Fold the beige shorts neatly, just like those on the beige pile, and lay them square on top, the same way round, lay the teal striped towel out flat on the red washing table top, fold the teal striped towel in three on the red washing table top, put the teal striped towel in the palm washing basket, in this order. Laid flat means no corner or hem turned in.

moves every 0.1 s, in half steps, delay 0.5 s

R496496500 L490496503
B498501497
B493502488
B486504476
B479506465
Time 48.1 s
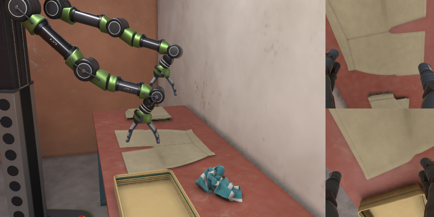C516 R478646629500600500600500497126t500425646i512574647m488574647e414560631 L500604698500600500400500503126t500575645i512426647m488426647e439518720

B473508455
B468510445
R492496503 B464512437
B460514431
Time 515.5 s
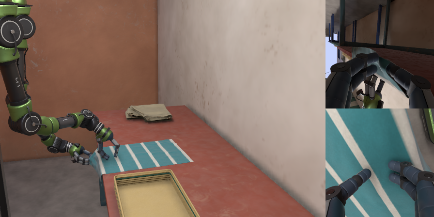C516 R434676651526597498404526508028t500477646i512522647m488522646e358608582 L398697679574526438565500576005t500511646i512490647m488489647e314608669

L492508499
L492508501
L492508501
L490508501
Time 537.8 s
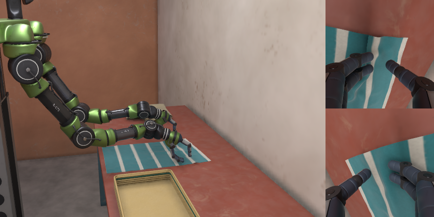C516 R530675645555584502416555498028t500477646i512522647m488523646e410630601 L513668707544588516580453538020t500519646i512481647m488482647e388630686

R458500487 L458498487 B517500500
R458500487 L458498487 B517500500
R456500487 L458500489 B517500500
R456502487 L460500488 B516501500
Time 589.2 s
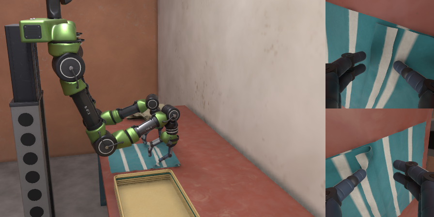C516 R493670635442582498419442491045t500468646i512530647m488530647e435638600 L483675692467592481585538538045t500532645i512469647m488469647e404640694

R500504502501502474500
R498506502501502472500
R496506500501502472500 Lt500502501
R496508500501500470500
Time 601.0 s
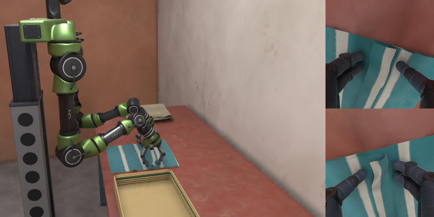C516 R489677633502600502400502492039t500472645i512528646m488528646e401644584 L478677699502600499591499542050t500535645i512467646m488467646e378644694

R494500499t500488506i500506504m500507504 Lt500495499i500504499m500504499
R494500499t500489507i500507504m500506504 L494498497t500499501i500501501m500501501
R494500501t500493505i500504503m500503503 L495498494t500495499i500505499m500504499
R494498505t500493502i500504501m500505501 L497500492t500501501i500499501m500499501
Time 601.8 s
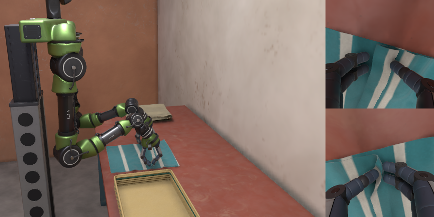C516 R488677632503600502400503492014t500485644i512516645m488515646e399643582 L477677698503600500591497542033t500525645i512475646m488475646e375644694

R493500509t500502500i500499500m500498500 L497498488t500498500i500502500m500502500
R493498509t500505499i500496500m500497499 L497500488t500495499i500503500m500505499
R493498509t500509497i500493498m500494498 L499500490t500501500i500500501m500500501
Rt500510497i500492498m500493498
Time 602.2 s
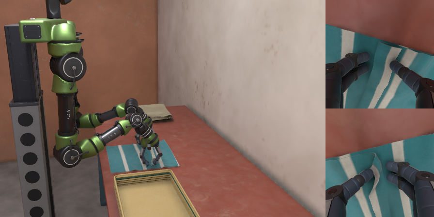C516 R487677633503600502400503492021t500480645i512518646m488519646e400643582 L477677697503600500591497542033t500526645i512475647m488475647e375644694

Rt500496502i500502501m500502501 Li500499500m500499500
hold
Rt500492503i500506502
hold
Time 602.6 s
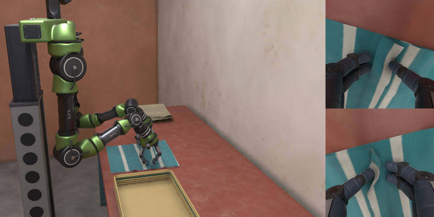C516 R486677635504600502400504492017t500483645i512517646m488516646e400643582 L477677695503600500591497542028t500523645i512478646m488477646e376644694

hold
hold
R498496500499500510500t500499500i500501500m500501500 L500496500t500502500i500498500m500497500
R496494500498500520500t500497500i500503500m500503500 L502494500498500502500t500504500i500495500m500495500
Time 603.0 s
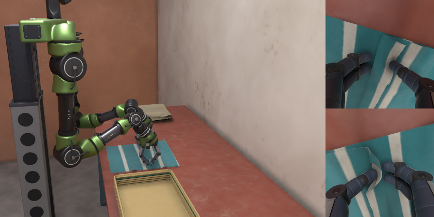C516 R486677636504600502400504492015t500483645i512515646m488516646e400643582 L477677694503600500591497542029t500524645i512477647m488478647e376644694

R498494504499500530500 L504494502t500504500m500495500
R500494504498500532500 L506498501t500504500i500496500m500496500
R505494506498500534500 L506500499500500502500t500504500i500496500m500496500
R503492508498498532500 L506498495500500502500t500504500i500496500m500496500
R503492508497498530500 L507498491498500502500t500504500i500496500m500496500
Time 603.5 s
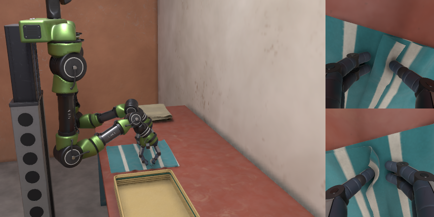C516 R485677636501600501400501492019t500482646i512517647m488517647e402644584 L477677694503600500591497542031t500525645i512476647m488477646e376644694

R501492508497500528500 L509498487498500502500t500504500i500496500m500496500
R501494508497500527500 L508500483
R499494508499500524500 L506500479
R499494506498500520500 L506498479500500502500
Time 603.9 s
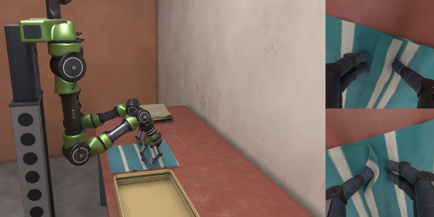C516 R485676637481598500402481492023t500479646i512520647m488520647e412643590 L478677694501600499591499542041t500530645i512471647m488471647e378644694

R496494504500500518500 L504498481
L502498484
L501500488
hold
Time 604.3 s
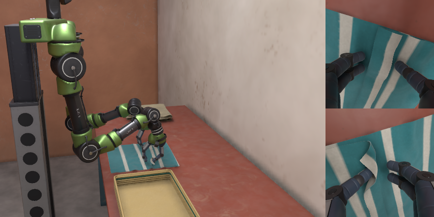C516 R485675638465594499407465492024t500479646i512520647m488520647e418643594 L480677692500600498591501542049t500534645i512468647m488468647e380644694

hold
hold
R496500498501500490500t500499500i500501500m500501500 L498500500500500498500
R494502497502500478500 L496502502502500496500i500501500
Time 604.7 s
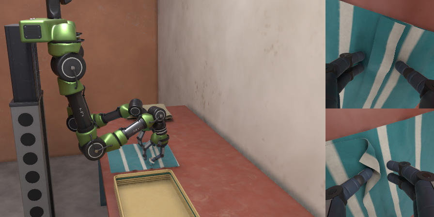C516 R485675639454589498411455492024t500479646i512520647m488520647e423642597 L481677689499600498591501542050t500534645i512467647m488467647e382644693

R491502495501500470500 Lt500499500m500501500
R490502497502500466500 L494500501t500497500i500502500m500502500
R492502497502500466500 L494498501t500495499i500504499m500504499
R492504499502500468500t500502500i500499500m500499500 L494498501t500487497i500510498m500510498
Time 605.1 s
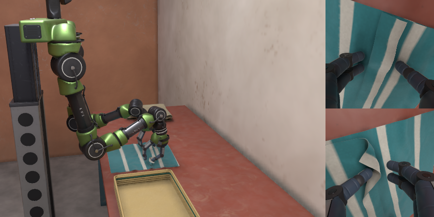C516 R485674639455589498411455492024t500479646i512520647m488520647e423642597 L481677688499600498591501542050t500534645i512467647m488467647e382644693

R496504498503500473500t500505498i500496499m500497499 L494498501t500479494i500517496m500517496
R498502500502500480500t500504500i500496500m500496500 L494500499t500478493i500518496m500518496
R500500500502502486500t500506498i500495499m500495499 L494500499t500484495i500514497m500514497
R502500500t500502500i500498500m500498500 L494498499t500509505i500494503m500494503
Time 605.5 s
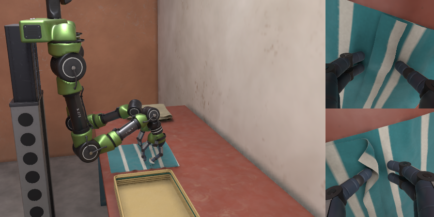C516 R484675639472596499404472491025t500478646i512521647m488521647e413643592 L480677689501600499591500542048t500533645i512468647m488468647e381644693

R504500500500500498500t500503499i500497499m500497499 L492498499500500498500t500516507
R506500499498500502500t500508497i500493498m500494498 Lt500513506i500491504m500491504
R506500499498500504500t500499500i500500501m500500501 L492500499t500505502
R504498502501500506500t500504499i500496499m500496499
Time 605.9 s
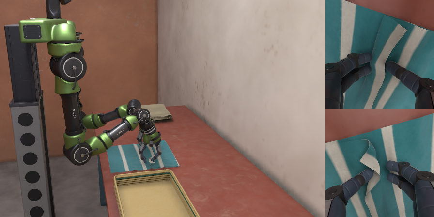C516 R484676639487599501401487491019t500482645i512518646m488518646e407644588 L479677689501600499591500542010t500512639i512484643m488484643e380644693

R504498502501500506500t500498502i500500501m500500501 L494500499
R504498502501500508500t500501502i500496501m500496501
R506500499499500508500t500501502
R506498499499500510500t500503501i500496501m500496501
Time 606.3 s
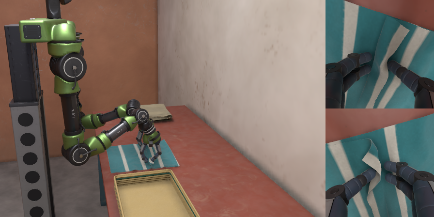C516 R485676639489599501401489492012t500486644i512514646m488515646e407644588 L479677689502600499591499542028t500523645i512478646m488478646e379644694

R504498500499500508500t500504500i500494500m500495500
Rt500505500i500494500m500494500
Rt500505500i500494499m500494499
Rt500505500i500493499m500494499 L498498500
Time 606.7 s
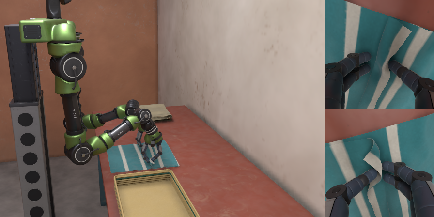C516 R486676639485599501401485492008t500487645i512512646m488513646e410644589 L478677689502600499591499542029t500523645i512478647m488477647e378644694

Rm500493500
R500500500t500510496i500490496m500492497
Rt500519490i500483492m500485493
Rt500527484i500477487m500480488
